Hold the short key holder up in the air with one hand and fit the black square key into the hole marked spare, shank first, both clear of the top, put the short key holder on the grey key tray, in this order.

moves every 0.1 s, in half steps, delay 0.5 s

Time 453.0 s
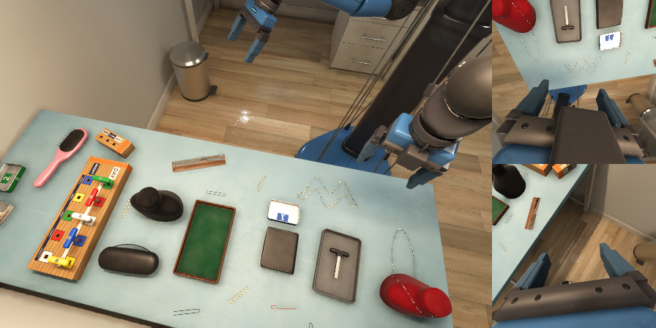C563 R501630409449583477452495588094e609597420 L577615301500600500417500555094e645581336

hold
B501497503
B505490510
B511480521
B517471531
B522463539
B526456546
B529450553
B531447557
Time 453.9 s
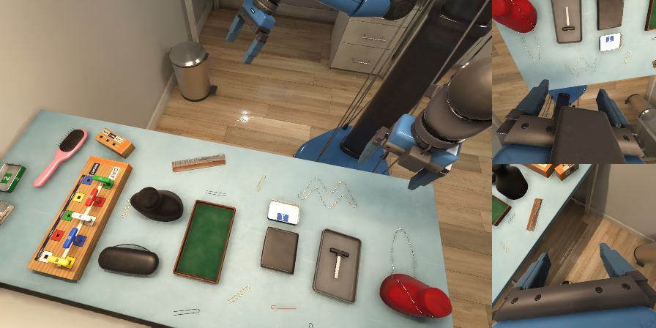C563 R497629405450583475449495586094e604597419 L577615299499600500415500552094e642581337

B533445560
B534445560
B533446559
B531448556
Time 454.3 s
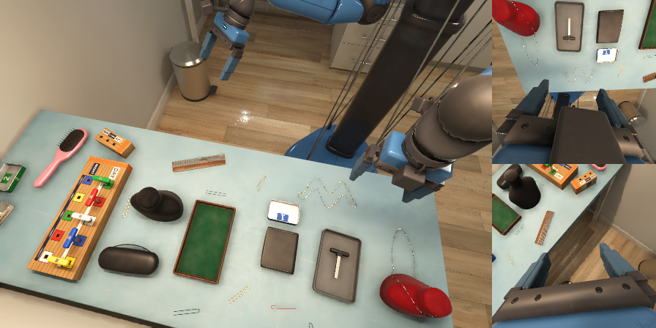C563 R473630379455583468436495577094e581597412 L569615288500600500408500538094e630581336

B527453551
B524459544
B519466536
B514475527
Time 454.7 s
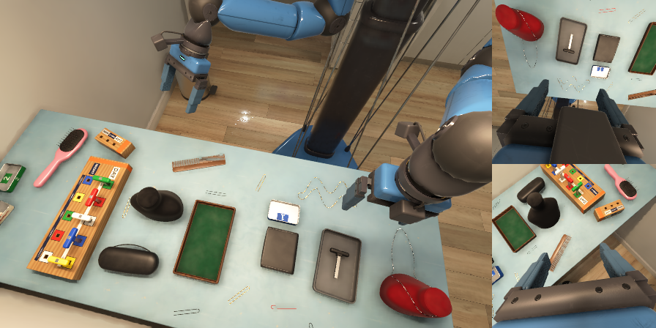C563 R455629351461583461425495566094e553597398 L565615276500600500403500523094e616581332

B508484517
B503494507
hold
hold
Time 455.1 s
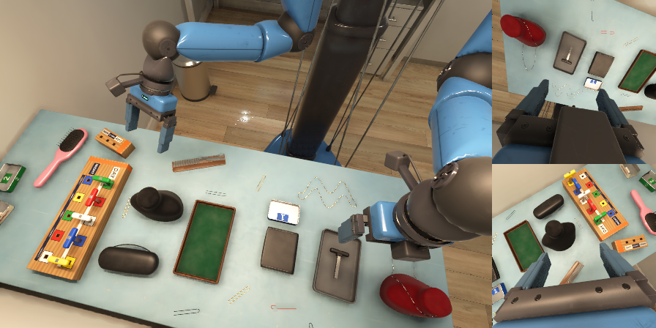C563 R442630324467583456416495555094e533597384 L561615264500600500400500509094e605581328

hold
hold
hold
R497502497510476513500 L497500497500530500500
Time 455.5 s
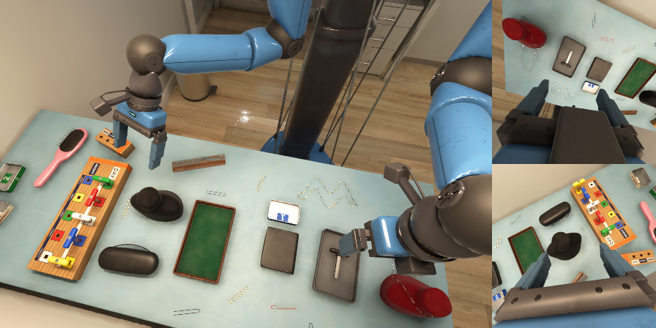C563 R441630317468583455415495552094e530597381 L562615262500600500400500506094e603581327

R500500500519450527500 L500500500500560500500
R503498503527432536500 L503498503500580500500
R503496503530422542500 L503498503500592500500
R502498501530418545500 L502500501500596500500
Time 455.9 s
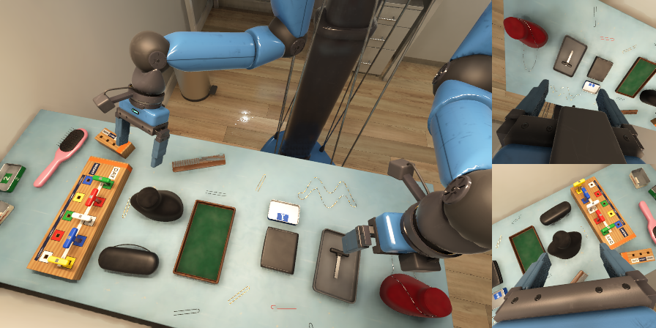C563 R442629318468583455415495552094e530597381 L562615262500600500400500506094e603581327

R498500499532418546500 L500500500500598500500
R498502499533418544500 L498500499500598500500
R500500500533418544500 L498500499500598500500
R500500500532418546500 L500500500500598500500
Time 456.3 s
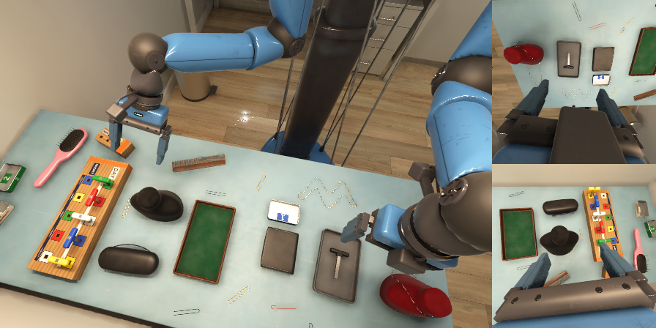C563 R442629318468583455406466504094e530597381 L562615262500600500419500559094e603581327

R502498501530418545500 L502498501500598500500
R502498501532418543500 L502498501500598500500
R500500500533418544500 L500498500500598500500
R500500500532418546500 L500500500500598500500
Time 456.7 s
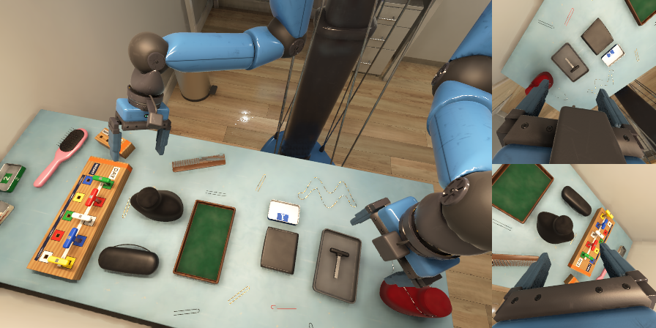C563 R441630318468583455440445442094e530597381 L562615262500600500481500598094e603581327

R500500500532418546500 L499500502500596500500
R499500502533418544500 L500500500500586500500
R500500500533418544500 L502504501497572500493
R500498500532418543500 L507522504490548499500
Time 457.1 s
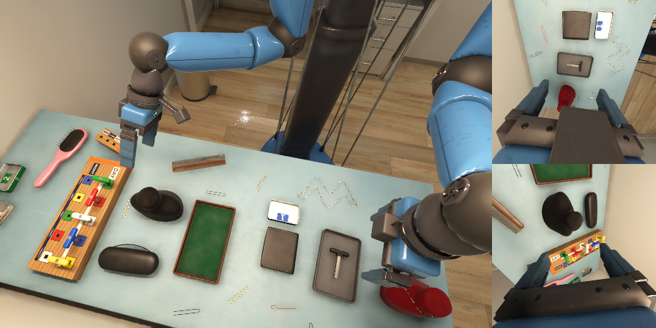C563 R442629318468583455507454411094e530597381 L562615262500600500553500585094e603581327

R502498501532418543500 L512544508482530500486
R500498503532418546500 L515558507476522500500
R502500501532418546500 L516562509473522501490
R500500500532418546500 L518564510470522501500
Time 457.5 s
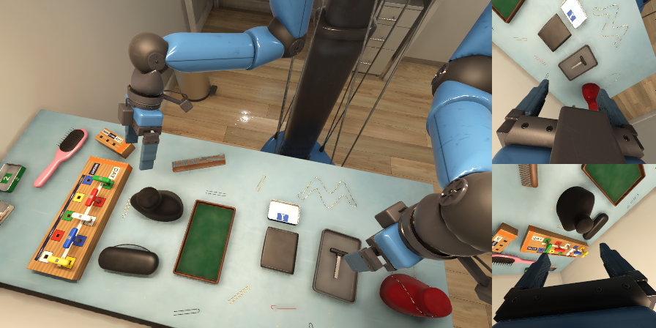C563 R441630318468583455576494435094e530597381 L562616262500600499595500531094e603581327

R500500500532420543500 L516564509470522501493
R500500500528430538500 L515564510473522501500
R497500503525442532496 L515564510473524501500
R487510512524464521500 L515564510472524499500
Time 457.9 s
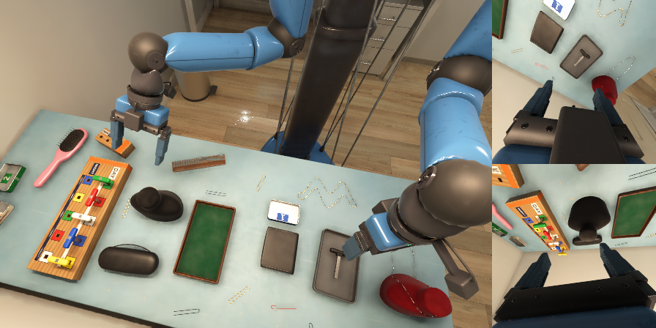C563 R442630318468583455595529486094e530597381 L565627264499599483599504514074e609588338

R473522525528484511492 L515564510472522499500
R464530532532492509500 L515562510473522501500
R462530535535494509488 L512562510475522502500
R462530535535494509500 L509560508477518502500
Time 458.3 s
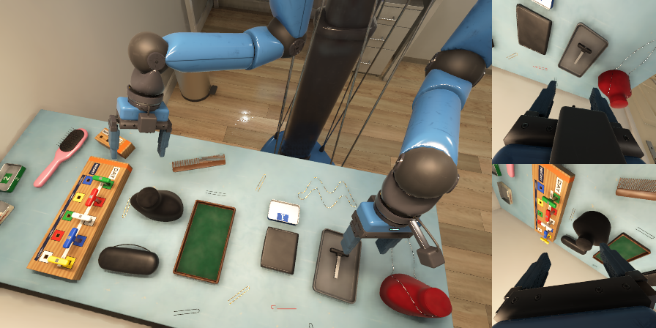C563 R441630319467584456572552546094e529597381 L569643266493592461600505493067e618594353

R463530537535494509496 L509556505480516501500
R463530537535494509500 L506550502487510500500
R462528535535492509500 L503544500494504500500
R462528535536492510500 L500526497
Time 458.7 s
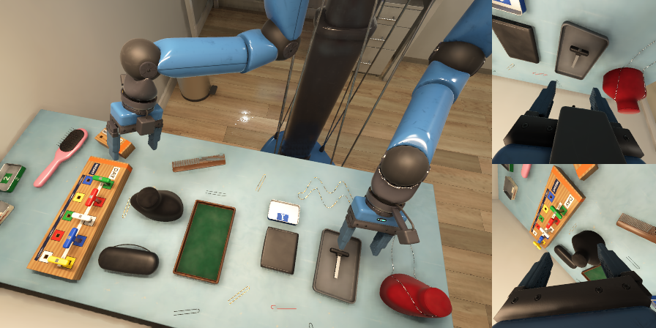C563 R433636326464590475565543562082e524597378 L572657269485583446597502476067e626597364

R462530535536494510500
R462530535535494509500 L500500500500500500500
R462532535535494509500
R460540537535494509500
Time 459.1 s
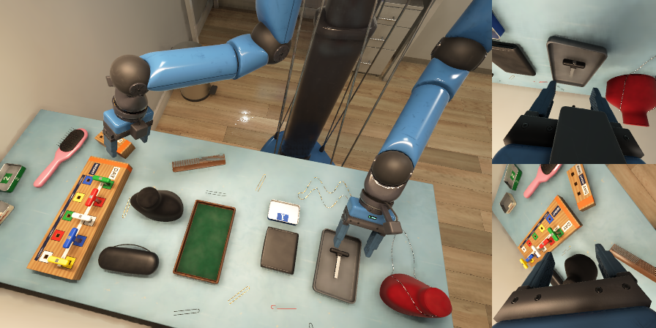C563 R426642333459591494559531574078e519597375 L573667269481578440595500470067e627597366

R463548534532494509500
R469556526523494507500
R480560517513496503500
R488556511
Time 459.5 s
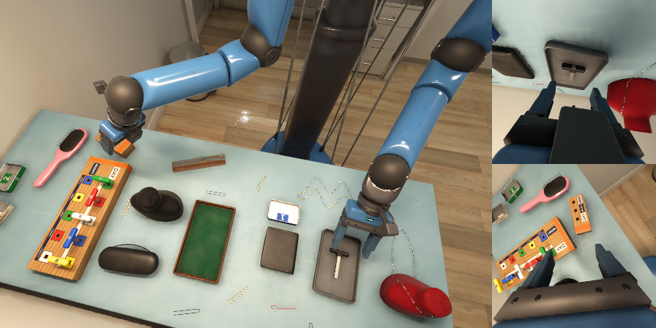C563 R417649341453587517554513583078e513597372 L573668268481578440595500470067e627597366

R495548506
R499526502
R500508500
hold
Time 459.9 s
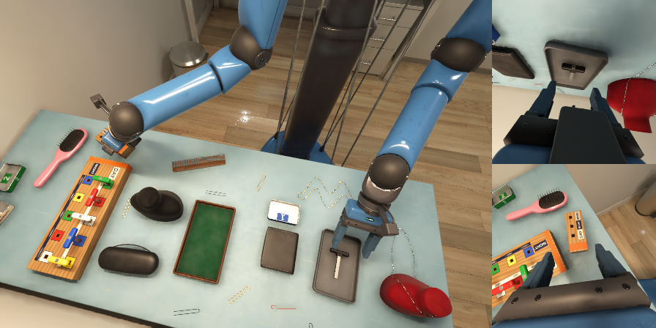C563 R410663347448580530550499587078e507595368 L573668269481578440595500470067e627597366

hold
hold
hold
hold
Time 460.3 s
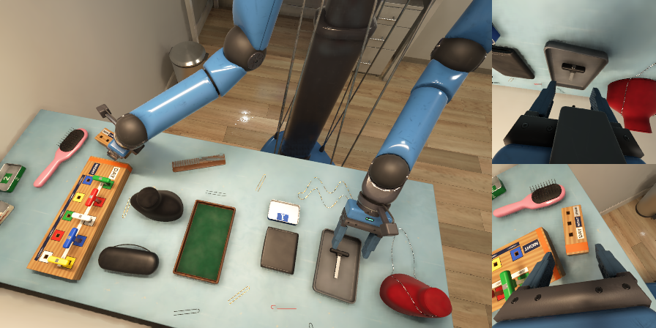C563 R409668347448580530550500587078e505595367 L573668269481578440595500470067e627597366

R494516510500502500485 L494514495
R486532519 L488530490500502500500
R483536517502502501500 L488532490
R487532510 L491528492
R491528508 L494524498
R495524506 L498520499
R496520505 L502518501
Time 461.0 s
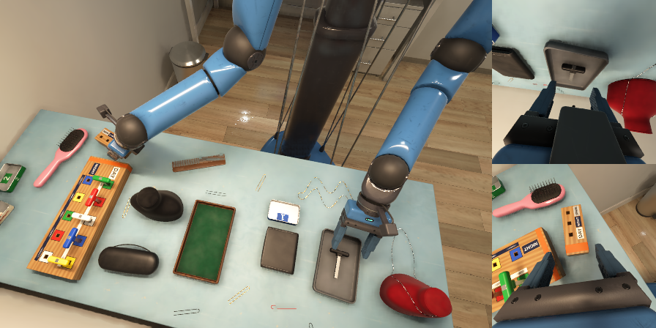C563 R408671349449580530551500586078e503594367 L572670268481578440595500470067e626597364

R496514502 L502516501
R497508500 L500512500
L498510499
L498506499
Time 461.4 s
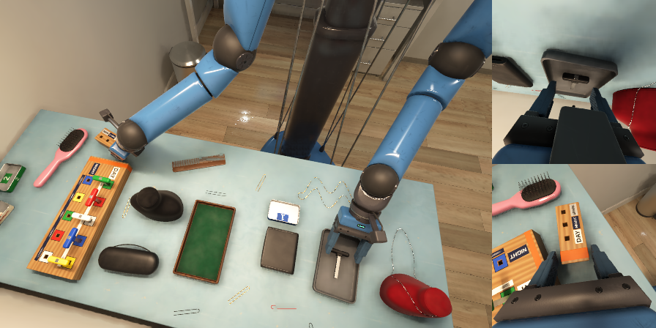C563 R405678351448580531551499586063e498593365 L570676266481578440595500469067e623596360

R500500500
hold
hold
hold
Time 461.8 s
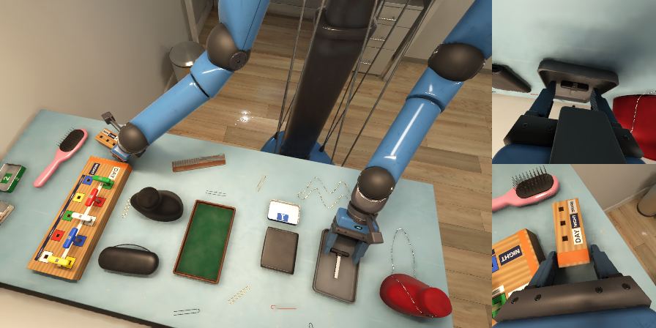C563 R405681351448580531551500586063e496592364 L570680266481578440595500469067e622596359

hold
L504502501
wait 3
R500500500500500500460 L502502501500500500460
R500500500500500500460 L502502501500500500460
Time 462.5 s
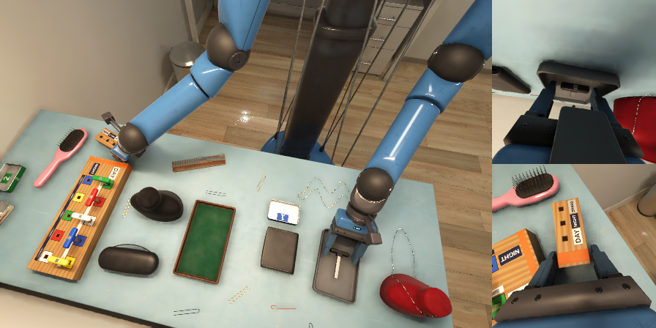C563 R405681351448580531551500586063e496592364 L570680266480578440595500469067e622596359

R500500500500500500460 L500502500501500498460
hold
R500500500500500500460 L500502500500500500460
R500498500500500500460 L502502501500500500490
R501498498500500500490 L503502500500500500490
R500500500500500500490 L503502500500500500490
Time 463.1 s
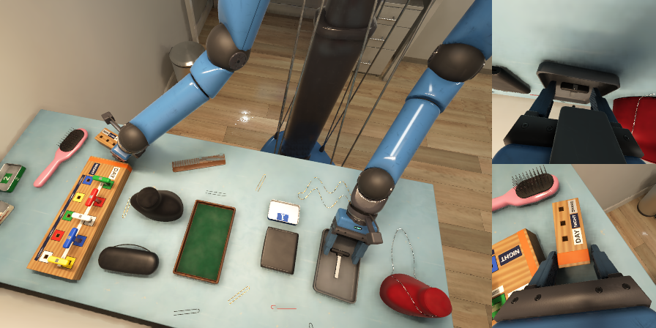C563 R405681351448580531551500586060e496592364 L570680266481578440595500469056e622596359

R500500500500500500490
hold
hold
L500502500
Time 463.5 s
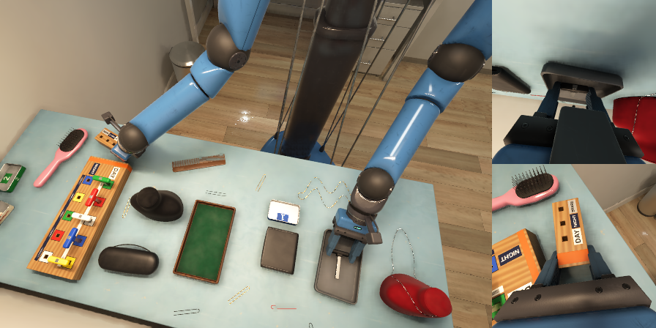C563 R405681351448580531551500586049e496592364 L570680266480578440595500469051e622596359

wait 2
R500478500 L500484500
R500454500 L500462500
R500430500 L498438499500500500500
R503416500 L497426500502498501500
R508404494500498500500 L486422507512492505500
R514400483500492500500 L472424511521486510500
R527408465502484501500 L464438511525482511500
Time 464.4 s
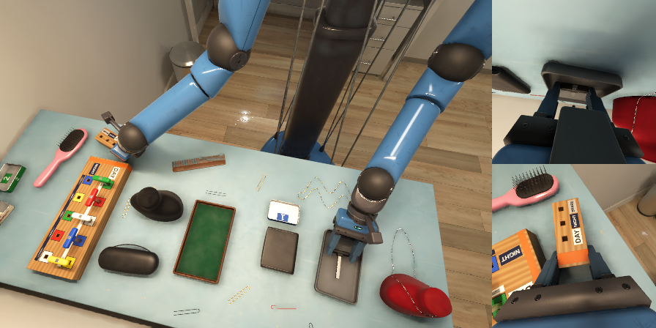C563 R405676351449580531551500586049e499593365 L570676266481578440595500469051e623596361

R543424447502478501500 L463456513528478511500
R556442432500474500500 L460466513529478512500
R565456424501468498500 L461472514528480514500
R571468424501466498500 L461474514528480514500
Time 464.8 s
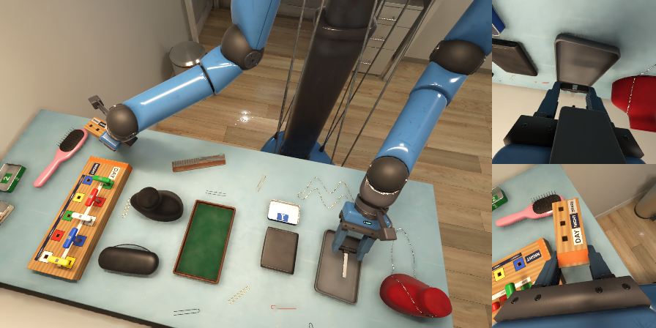C563 R406659350448580529550500587049e507595369 L568662267481581444596504473051e625597363

R575474425500464500500 L461474514528478514500
R581482427499462502500 L460474516529478512500
R584488433500462500500 L462474517529480512500
R588494438500462500500 L460474516528480514500
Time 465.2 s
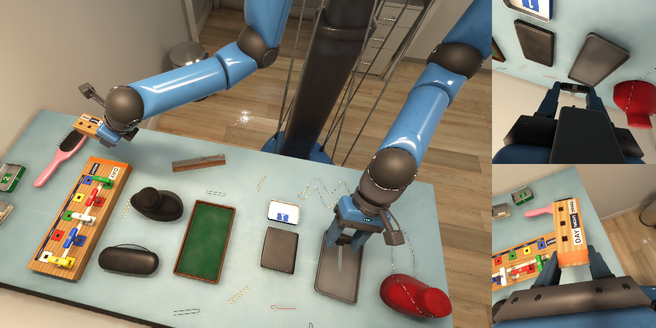C563 R418642336443580518530499595049e516597372 L559652271481590461598518493051e620596357

R591500444498462499500 L461474514528480514500
R593502451498462499500 L461472514529480512500
R593502456500462500500 L461472514529478512500
R594500465500462500500 L460472516528478514500
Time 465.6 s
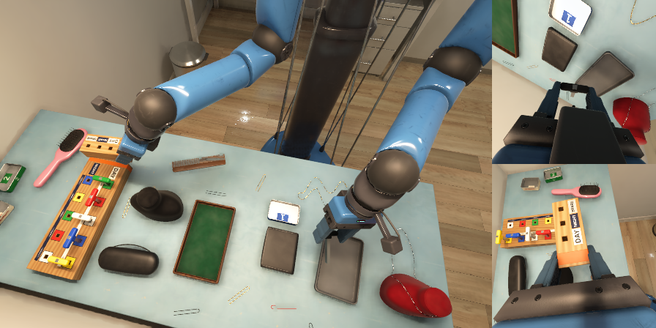C563 R436638320440580502503499600049e524597378 L550646274477595478595527514051e614593350

R594500470498462499500 L460472516528480514500
R595498476497462500500 L460470516528480514500
R592498482499462502500 L461470514528480514500
R591502489500462500500 L460470513528480514500
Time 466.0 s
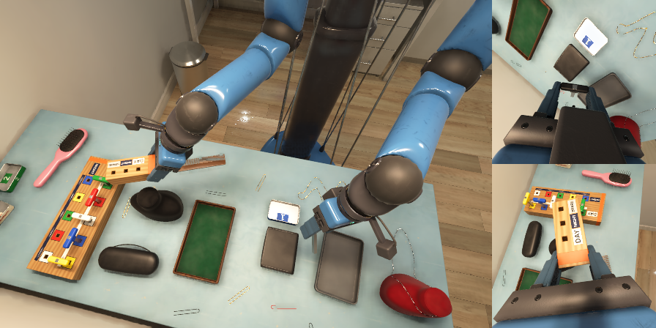C563 R454637310442580487478499598049e528597387 L543641277471595492590530532051e609590343

R590508493498462499500 L460470513528480514500
R588514499498462499500 L459470514526480512500
R585520505500462500500 L459470514528478511500
R582526510499464502500 L459470514529478512500
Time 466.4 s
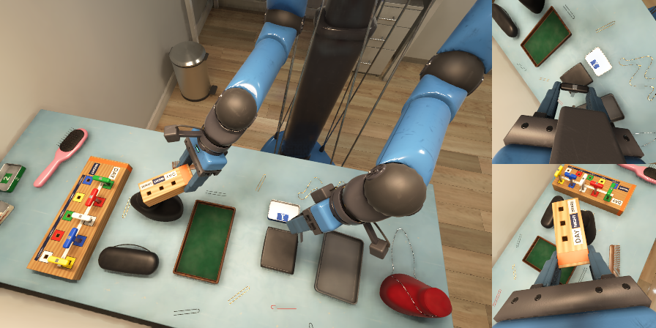C563 R474637304448580471451499587049e529595398 L534635280461592507580530553051e605587338

R576528513497466500500 L460470513528480514500
R565528514498470499500 L462472510525482514500
R553524512498474499500 L465476510524482512500
R545520509500480500500 L471482509521484510500
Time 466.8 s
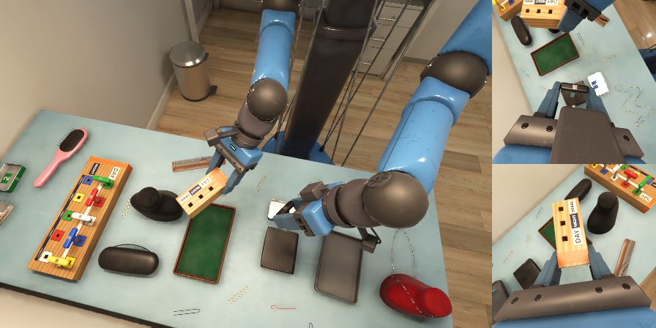C563 R496639304459580456426499567049e525592409 L523628284450584520565522572051e602585335

R536514507500484500500 L475488508518488507500
R520508504 L479496506513490506500
L483504504509492505500
R500500500500498500500 L490514505506496502500
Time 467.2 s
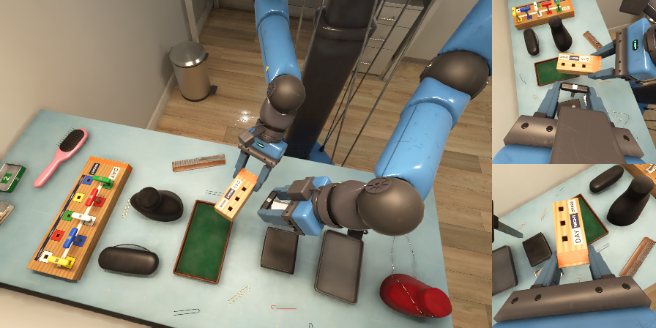C563 R510645306470580447413500549049e519589416 L515622286438574528552512585051e600583333

R500498500 L496520502
L499514502
L502504501
L502500501
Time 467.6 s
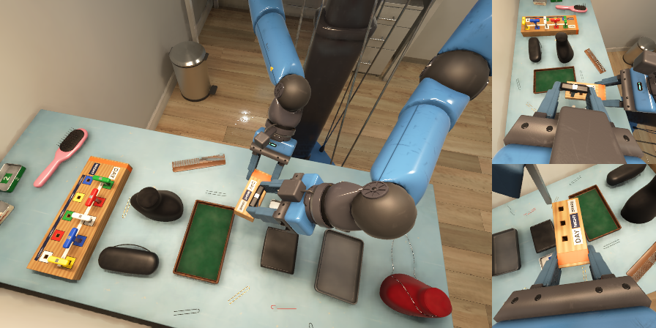C563 R515647307474580446410500543049e516588417 L510621287433568530545505589051e599582332

hold
hold
hold
hold
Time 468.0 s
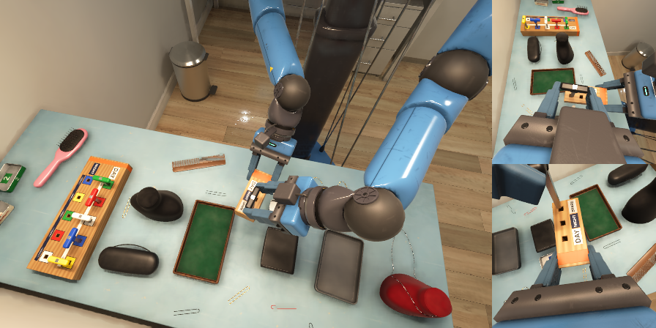C563 R515647307475580446409500542049e516588417 L509624288432567531544504590051e599582332

hold
hold
hold
L500498500
hold
hold
hold
L500498500
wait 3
L498502499499498502500
L497506497500496503500
L498508499
L500510500500498500500
L500508500
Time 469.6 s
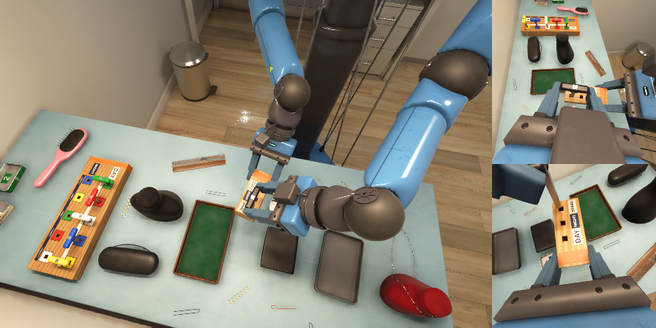C563 R515647307475580446409500542049e516588417 L509624288432567530544504590051e599582332

L500508500
L500506500
L500506500
hold
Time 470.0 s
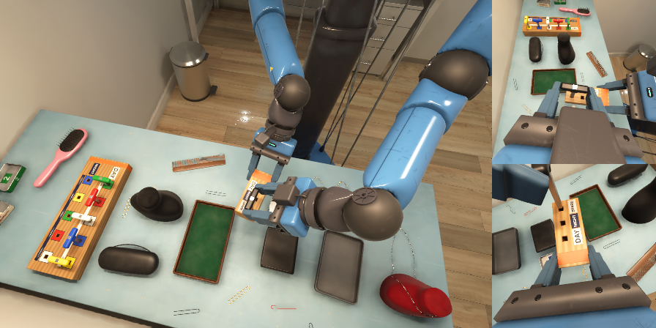C563 R515647307475580446409500542049e516588417 L509626287431566529542504591051e599582332

R500498500497500500500
hold
hold
L500504500
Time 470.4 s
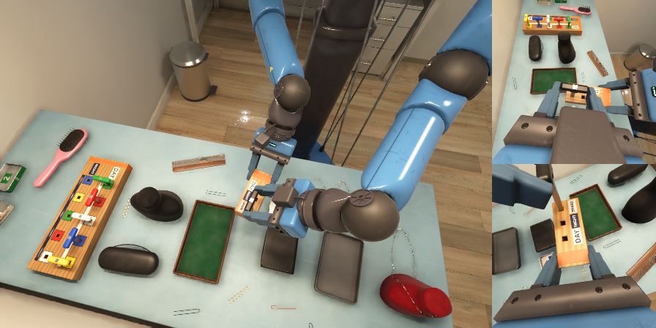C563 R515647307475580446409500542050e516588417 L509627287431566529542504591051e599582332

R502498501 L500512500
L500516500501500498500
L498516499
L500516500
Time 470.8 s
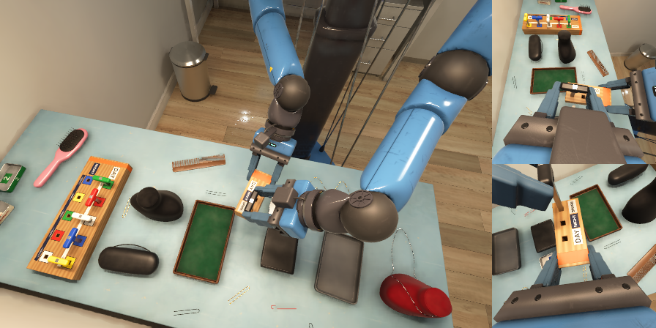C563 R515647307475580445409500542049e516588417 L509627287431567529542504591051e599582332

L500514500
L500512500
L500508500
hold
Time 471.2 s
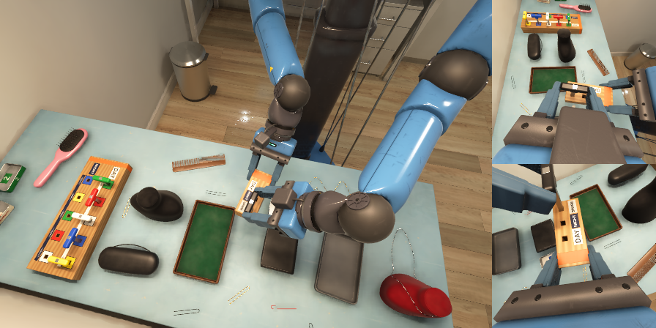C563 R515647307475580445409500542049e516588417 L509631287432567530542503591051e599582331

hold
hold
L500500500499500502514
hold
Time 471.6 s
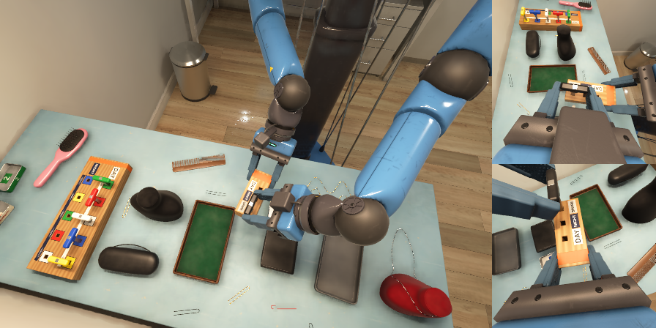C563 R515647307475580445409500542049e516588417 L509633287432567530542503591051e598581331

hold
hold
hold
hold
hold
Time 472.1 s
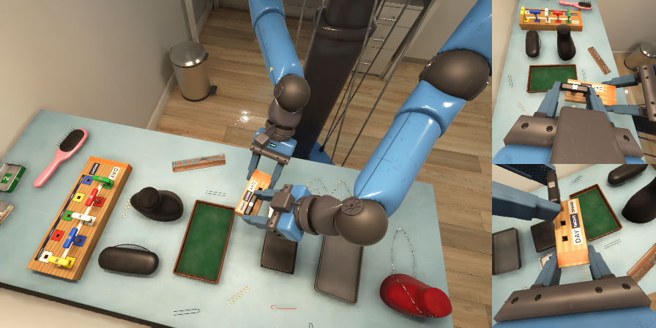C563 R515647307475580445409500542049e516588417 L509634287431567530542504590051e598581331

hold
L517482493
L537466482
L550460461500496500500
R504498498 L554464444501494498500
R518498489 L554474425500492500500
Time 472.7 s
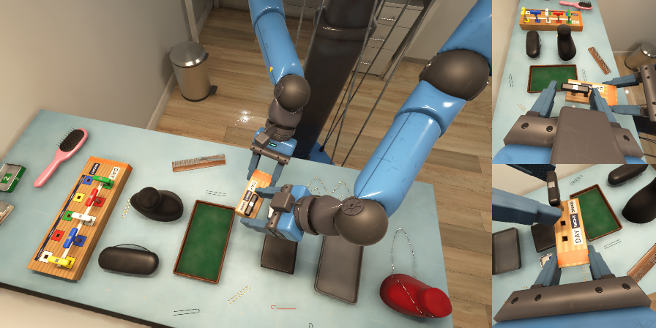C563 R515647307475580445409500542049e516588417 L509634287431567529542504591065e599582331

R537498479499498502500 L549486413500490500500
R556498466499496502500 L542492412500488500500
R571500458500496500500 L538494419500490500500
R583498453498496499500 L533496431500492500500
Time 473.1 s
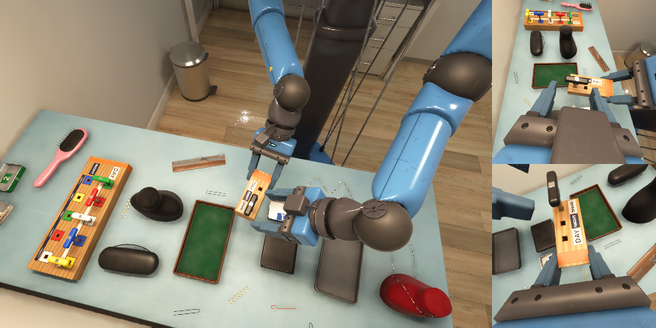C563 R515647307475580445409500542049e516588417 L517627281431567528540504591065e603582329

R591498449498494499500 L527496447500492500500
R593498448500494500500 L516496472
R593498448500494500500
R593500448498494499500 L500498500
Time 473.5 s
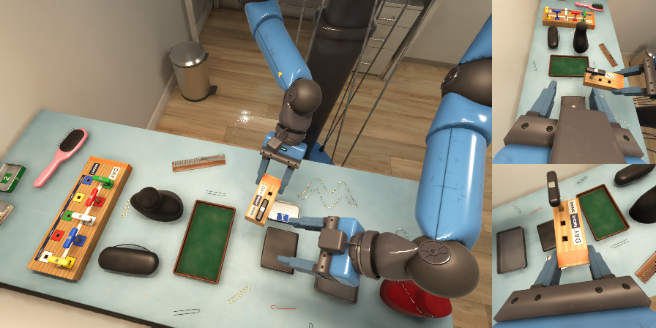C563 R527647300475579445408499540049e511592406 L528624260429567522533504594065e605576319

R591504446498494499500
R588514447498494499500
R584526448498494499500
R568544455
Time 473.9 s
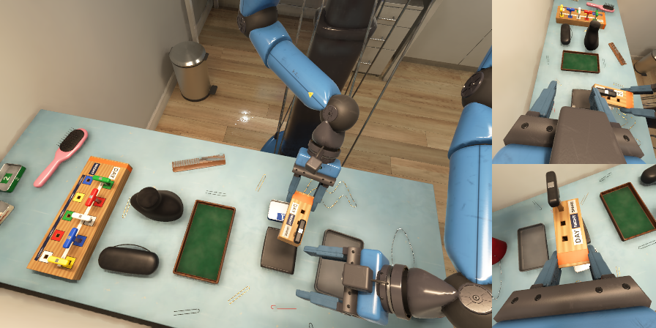C563 R547647289477579444407499537049e516596388 L532623253428566520529503595065e606573314

R544560464499496502500
R520566477
R502562489
R494552495
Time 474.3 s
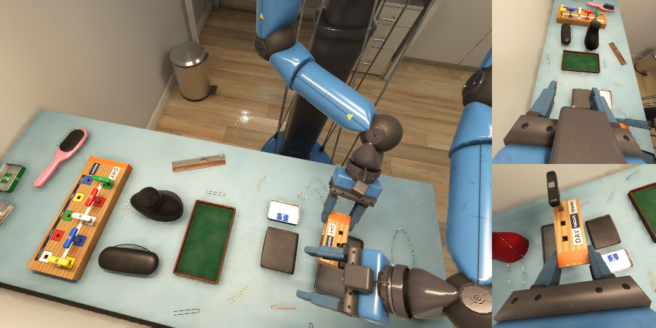C563 R564650278480579442406500533049e528597372 L532623253428567520529504596065e606573314

R494542498
R498522499498500499500
R499506502
R499500502
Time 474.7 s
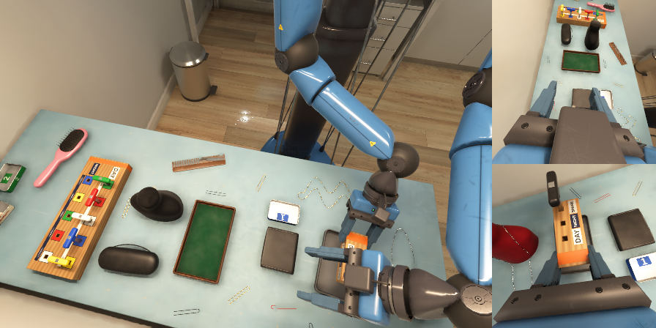C563 R573665271480579442405499531049e535595364 L532623253428567520529504596065e606573314

hold
R500500500
R504512501500502500500
R507522501
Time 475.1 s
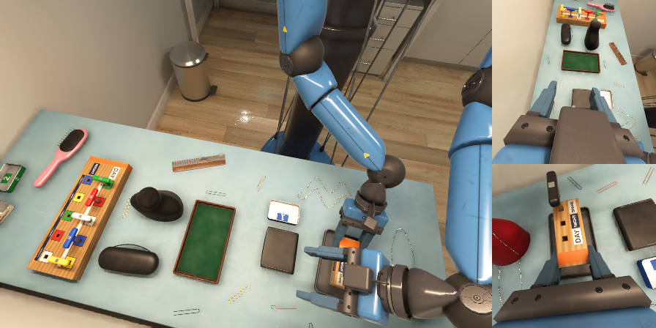C563 R572671270481579442405500531049e536595362 L532623253428567520529504596065e606573314

R506524500499502502500
R503522500
R502518501
R500514500498500499500
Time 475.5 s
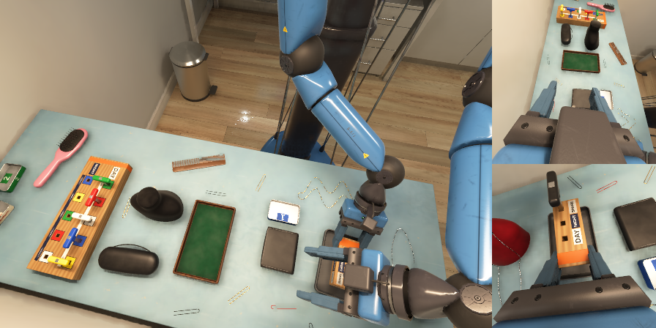C563 R572672270481579442405500532049e537595361 L532623253428567520529504596065e606573314

R500512500
R500510500
hold
hold
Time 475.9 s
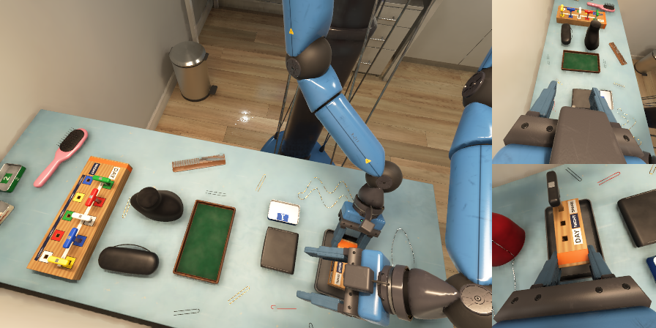C563 R573678270480579442406500533049e540594358 L532623253428567520529504596065e606573314

R499502502500500500516
hold
hold
hold
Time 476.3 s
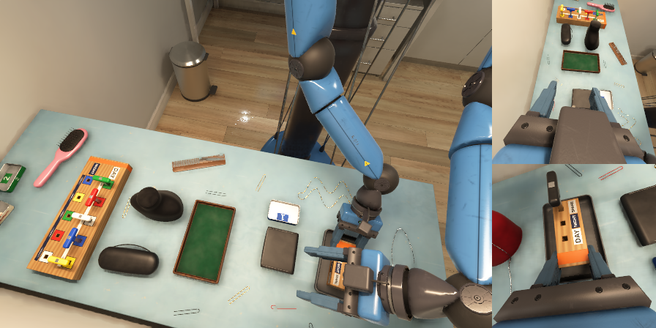C563 R573680270480579442406500533049e541593357 L532623253428567520529504596065e606573314

hold
hold
R502496501
R503476508
R507454517
